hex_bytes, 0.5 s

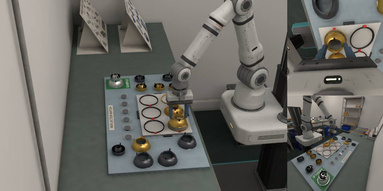R 156 1087 1510, 0 100 0, -99 0 -11, 57. Base. Camera 1166, 0 54 84, 100 0 0

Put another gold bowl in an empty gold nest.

8018058B7800800800851800800800
